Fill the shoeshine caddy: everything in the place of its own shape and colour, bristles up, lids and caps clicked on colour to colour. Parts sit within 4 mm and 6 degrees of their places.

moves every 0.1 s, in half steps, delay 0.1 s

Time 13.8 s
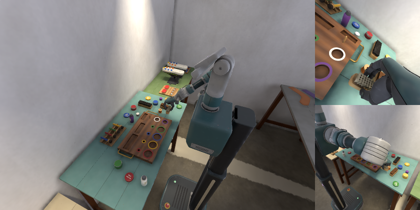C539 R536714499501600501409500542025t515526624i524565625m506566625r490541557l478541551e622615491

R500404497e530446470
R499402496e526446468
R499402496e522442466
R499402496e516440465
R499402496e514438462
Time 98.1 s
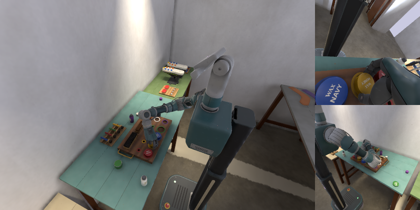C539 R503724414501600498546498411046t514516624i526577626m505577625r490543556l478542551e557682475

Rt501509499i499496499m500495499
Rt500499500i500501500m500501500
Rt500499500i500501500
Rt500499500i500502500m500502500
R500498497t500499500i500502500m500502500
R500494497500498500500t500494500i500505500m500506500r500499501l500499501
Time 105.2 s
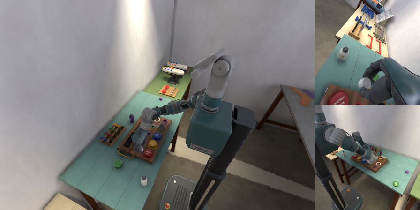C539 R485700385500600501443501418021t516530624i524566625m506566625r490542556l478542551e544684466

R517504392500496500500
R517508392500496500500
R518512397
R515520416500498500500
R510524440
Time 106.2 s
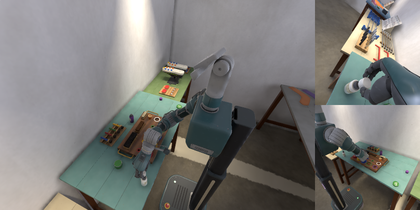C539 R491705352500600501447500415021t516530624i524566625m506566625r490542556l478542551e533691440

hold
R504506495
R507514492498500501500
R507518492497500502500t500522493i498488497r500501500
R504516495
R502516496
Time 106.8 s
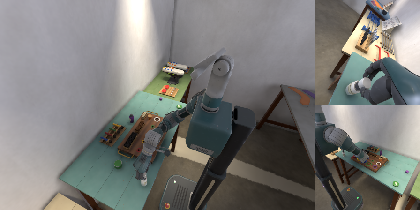C539 R492708351499600499447499415021t515529624i524565625m506566625r490543556l478542551e535692440

R500516497
R502514499
R502514499
R500516500
R499516498
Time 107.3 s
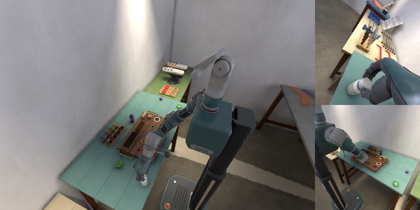C539 R492712350499600499447499415022t514529624i523565625m506566625r490543556l478542551e537693441

R502512499
Rt503523492
hold
hold
R502510499t505534485i498484494m500483493
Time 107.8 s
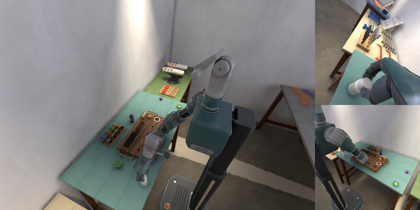C539 R491713350499600499447498415021t514529624i523565625m506566625r490543556l478542551e538694441

R503520500t505538482i497481493m499480492
R504528502t506540481i497479492m499479491
R505534504
R504536505t506539481
R504536505
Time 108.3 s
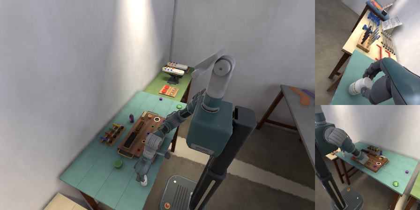C539 R492715351497600498447497415020t514530624i524564625m505566624r490543556l478542551e539694442

R504532505
R504528505
R501512502
R499492498
R499472496
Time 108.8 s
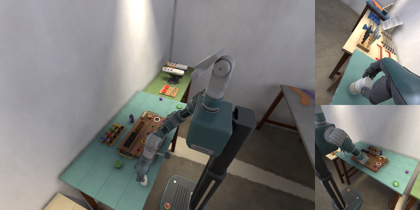C539 R492715351498600498447498415020t514530624i524564625m505566625r490543556l478542551e539694442

R502456496
R503466498
hold
hold
hold
R503480508t505535484i497482494m500481492
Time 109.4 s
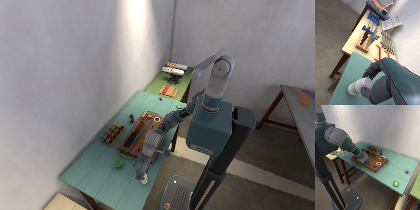C539 R491709351499600499447499415020t514530624i524564625m505566625r490543556l478542551e535693441

R505464524t505532486i498484495m500483493
R508458554t504530488i498485495m500484494
R512462583t504528489i498486495m501485494
R516470601t503526490i497487495m501486494
R516480605t503525491i497488496m500486495
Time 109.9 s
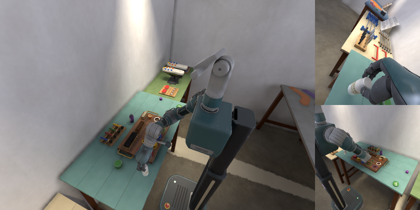C539 R493700362499600499447498415020t514530624i525564625m505566625r490543556l478542551e537690449

R516486605503500500500t502524492i497489497m500487495
R516490605
R515494606t503525491m500487495
R515496606e582462576
R518498607e586458568
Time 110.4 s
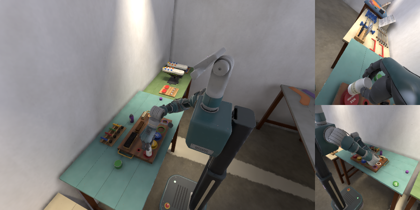C539 R497697391498600500447499415021t514529624i524565625m506566625r490543556l478542551e552682473

R518498607
R515500606502500499500
R515500606
R515500606
R516500608
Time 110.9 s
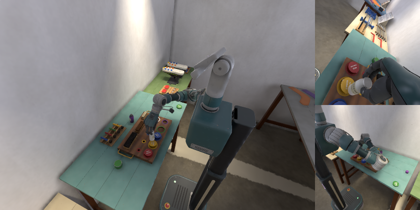C539 R501696421499600500447499415021t515530624i524565625m506566625r490543556l478542551e576668490

R516502608
R515502606502500499500
R515502606
R516504605
R516506605503500500500
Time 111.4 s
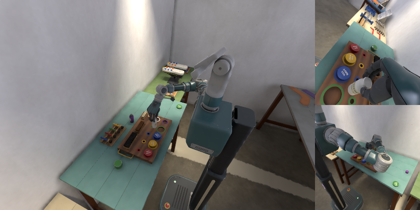C539 R505697451499600500446499416021t515530624i524565625m506566625r490543556l478542551e594651497

R515506604
R513508588
R510512567t502525491i498488496
R506508535
R503502510
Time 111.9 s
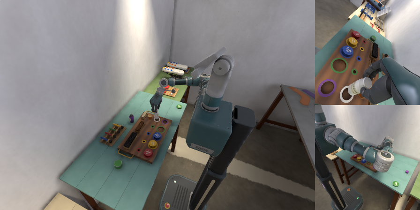C539 R509699477499600500446500416021t515530624i524565625m506566625r490543556l478542551e600643498

hold
hold
hold
R508520497497500502500
R515540496494500505500
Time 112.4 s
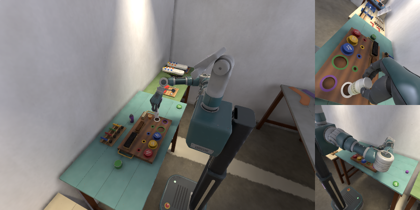C539 R509700479499600500446500416021t514529624i524565625m506566625r490543556l478542551e600643498

R512534496495500504500
R503518498
R500514497
R500514497
R500514497
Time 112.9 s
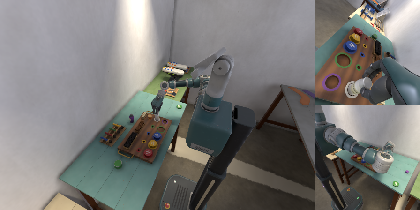C539 R511708479497600497447496416021t514529624i524565625m506566625r490543556l478542551e602644497

R500514497
R500508497
R500502497
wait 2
Rt500513496i499494498m500493497
Rt499500500i500499500m500499500
R500502497498498501500t500499500i500501500m500501500
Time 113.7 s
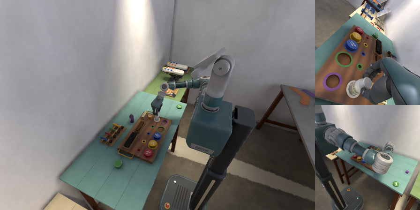C539 R511710479497600497447496416022t514529624i524565625m506566625r490543556l478542551e601646497

Rt500499500i500502500m500502500
R503500498500500500500t500499500i500503500m500503500
Rt500498500i500503500m500503500
R500498497t501491500i500508500m500508500r500498503l500499503
R500494497t501490500i499510500m500509500r500497504
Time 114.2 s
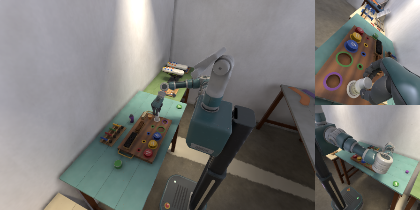C539 R511710479497600497447496415029t514526624i524568625m505570625r490543556l478542551e602646497

R500476497m501506500r500498507l501498506
R501458502500502500500l501499503
R503448520500512500500i500501500r500499503l501498504
R506450545502526499500r500500502l501499503
R510470567502534499500r500500502
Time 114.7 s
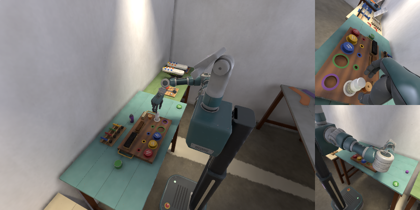C539 R511702482497600497442496419046t515516624i523578625m506577625r490540563l479539557e603641497

R513494580500536497500r500500502l500500502
R509510586499538498500r500500502
R509518586500538500500
R511522584502538499500
R512524583502538499500
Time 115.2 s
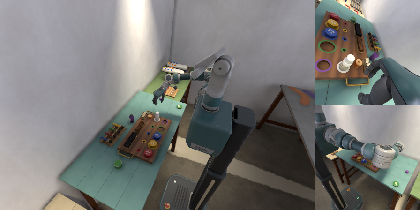C539 R514702505497600498417497444046t515516624i524578625m506577625r490540566l479539559e607630498

R511528582502538499500
R511530582502538499500
R511530582502536499500
R511528582502538499500
R510530580502538499500
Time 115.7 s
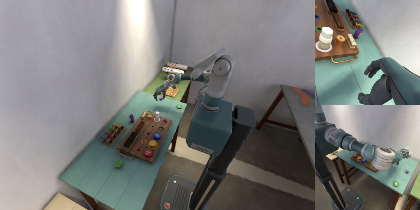C539 R517710528498600499403498476046t515516624i524578625m506577625r490540566l479539559e607634498

R510530580502538499500e480538500
R510534580500538497500
R512534579503536498500
R510536567503534498500
R508532551502528499500
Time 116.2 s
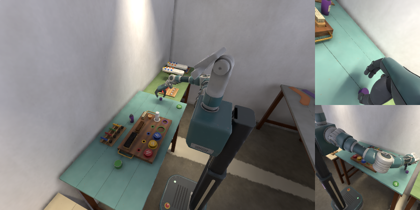C539 R520720551500600500401500511046t515516624i524578625m506577625r490540566l479539559e601644497

R503518528502516499500
R500504507
hold
hold
R502498496
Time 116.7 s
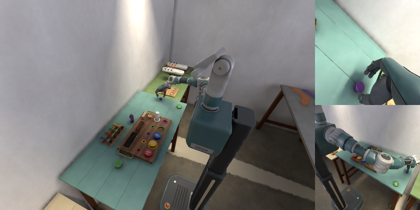C539 R520723556501600500402501521046t515516624i524578625m506577625r490540566l479539559e598649497

R502500496
R505512496
R508526497
R506532495
R503530498
R500518497
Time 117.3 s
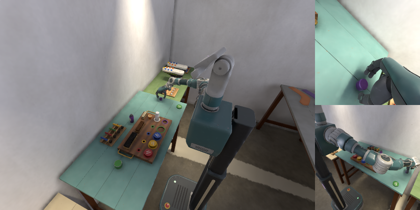C539 R521728556501600500402501521046t515516624i524578625m506577625r490540566l479539559e597651496

hold
hold
R502496496500502500500
R502498496
hold
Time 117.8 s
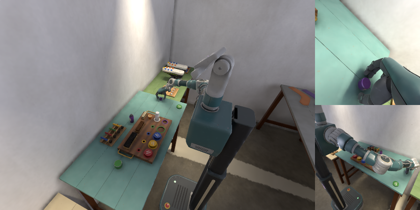C539 R521731556501600500402501522046t515516624i524578625m506577625r490540566l479539559e596653496

Rt500503500i500497500m500497500
Rt500509500i500492500m500491500
Rt500512500i500488500m500488500
Rt500511500i500488500m500489500
Rt500504500i500495500m500494500
Rt500500499i500499500m500499500
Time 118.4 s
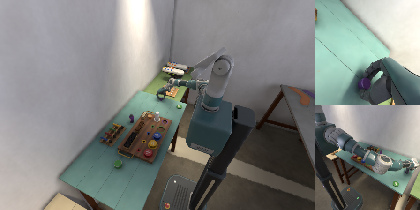C539 R521731556501600500402501522026t515526625i524567626m506566626r490540566l479539559e596653496

Rt501510497i499496498m500496497r500500499l500500499
Rt502520494i499492497m499492496r500500497l501500497
R500494497t502525492i498489496m499488495
R502478496r500500497
R498462491500498500500i498488497r500500497l501501497
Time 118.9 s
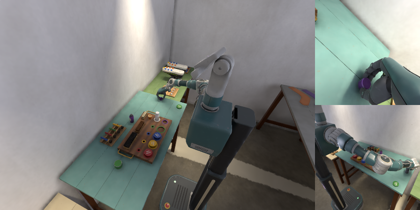C539 R521731556501600500402501522022t516528624i524565625m506565625r490540564l479539557e596653496

R480456470501490502500
R456458445501480502500r500500497
R444464429500474500500r500500497l500500498
R440470423500472500500e484498505
R438472421500470500500e478504504
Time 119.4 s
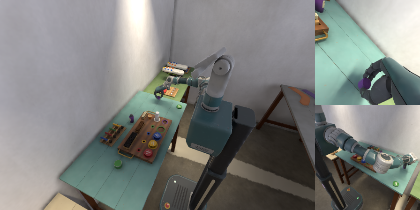C539 R513721547500600501400500509022t516528624i523565625m506564625r490540560l479540554e598648497

R438474421500470500500t501523492r500501498l500501498e474512502
R438476421500470500500
R437476422500470500500
R437476422498470501500i499488496r499501499l500501499
R437478420498472501500
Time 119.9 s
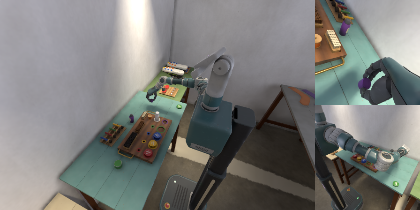C539 R496715526500600501402501481021t515528624i523565625m506565625r490541557l479541551e591651497

R438478421500472500500
R438478421500470500500r500502499
R438480421500470500500
R437480420498470501500
R437480420498472501500e433510490
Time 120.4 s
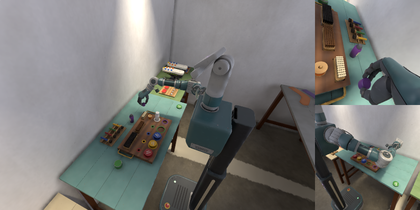C539 R479709505500600501411500455021t515528624i524564625m506565625r490543556l478541551e577657496

R438482421500472500500e430508487
R438482421501470502500
R440486423500472500500
R450492433500476500500
R462498449500482500500
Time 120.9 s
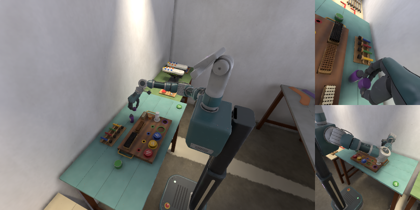C539 R461705484500600500426500432021t515528624i524564625m506565625r490543556l478541551e558660492

R481500472500490500500
R494498489
hold
hold
R506508498497500502500
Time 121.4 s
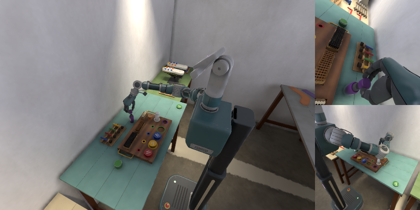C539 R456705478500600500433500426021t515528624i524564625m506565625r490543556l478541551e551661489

R508518497496500501500
R506520498
R502514496498500501500
R502514496
R500512497
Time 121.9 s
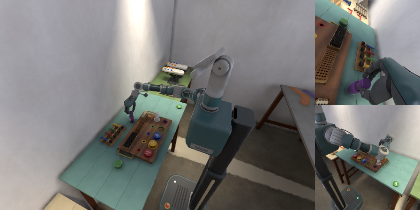C539 R457709478499600498433498426021t515528624i524564625m506565625r490543556l478541551e552663488

R500512497
R500514497
R500514497
R500512497
R503508498
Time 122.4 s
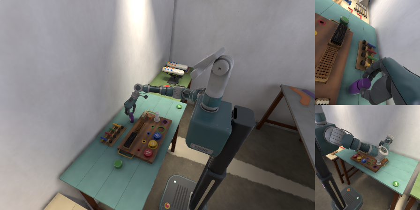C539 R457713478499600498433498426021t515528624i524564625m506565625r490543556l478541551e552664487

R503502498
hold
hold
R503510498t503533486i497483493m500483492
R506520495t504538483i497480492m500481491
R509530496t504539482i497479492m499479491
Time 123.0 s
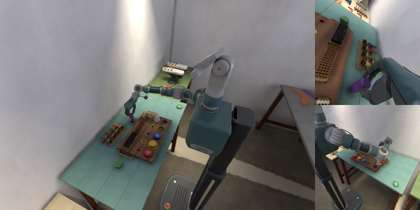C539 R457714478499600498433497426021t515529624i524564625m506564625r490543556l478541551e552665487

R512538496
R512542496t506540481
R506530498
hold
R507522500
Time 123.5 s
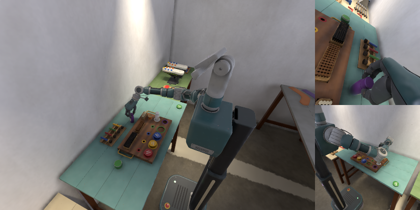C539 R457716477497600497433496426019t511528624i525561624m504563623r490543556l478541551e552666486

R503504500
R497482502
R496462501
R499448496m501479490
R504464495e500480510
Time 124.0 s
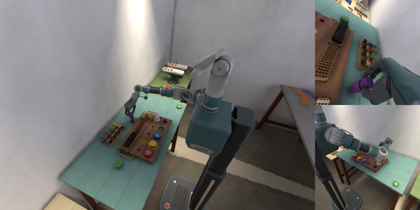C539 R457713478499600497433497426019t512529624i526562625m504564625r490543556l478541551e552665487

R503486498e496488505
hold
hold
R504500495502500509500t508539481m500478489
R506504495502500516500
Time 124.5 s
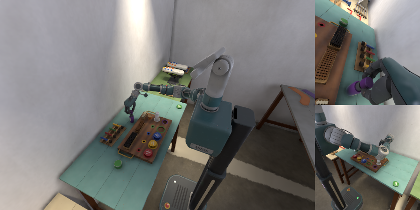C539 R457709478499600498433498426019t512529624i526562625m505564625r490543556l478541551e552662488

R508508497502500513500
R503514498
R499514498
R500514497
R502514496t505539482i495479492
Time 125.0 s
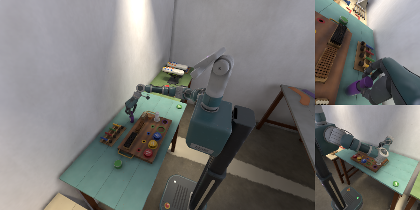C539 R457711478491600499433493426018t513529624i526563625m502562625r490543556l478541551e556665488

R503514498
R500514497
R500512497
R500508497
hold
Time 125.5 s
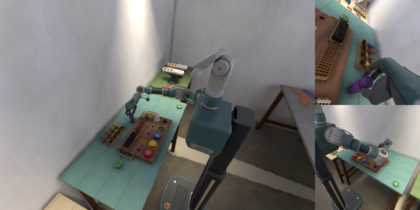C539 R457715477491600499433493426018t512530624i527563625m501562625r490543556l478541551e556666487

Rt505537482i494479491m504479488
hold
hold
Rt505532486i494481492m506482490
Rt502514496i497492498m503492497
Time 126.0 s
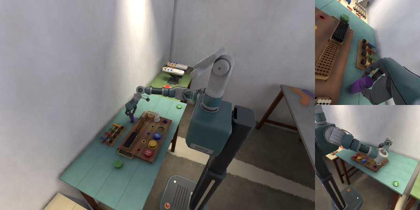C539 R457716478491600499433493426016t512530623i527563625m499560623r490543556l478541551e556666487

R500500497500498500500t500499500i501500500m499500500
Ri501500500m500501500
Rt500499500i501501500m500501500
R503498498t500499500i500502500m499501500
Rt501496500i499504500m500505500r500499502l500499501
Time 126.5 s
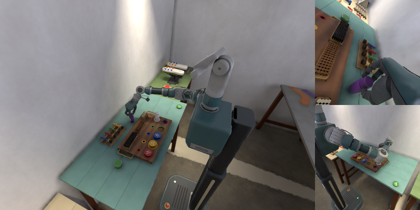C539 R457716478491600498434493425021t512528624i527565626m499562624r490543556l478541551e556666487

R500492497t502491500i499509499m502512500r500498504l500499503
R498470497503502490500t503493501i497507500m506512501r500497505l500498506
R496448495504502482500m505507501r500499506
R498460494505500486500
R500484497m503499500r500501503l501500502
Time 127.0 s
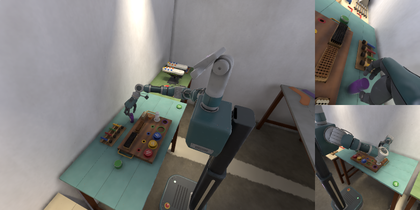C539 R457710477498600500433498426039t514520624i525574625m503574625r490540561l478539556e553663488

Rt500501500r500500502l501500502
Rr500500502
R502500496t500504500i500497500m501498500r500499502l500500502
Rt500506500i500494500m500495500
hold
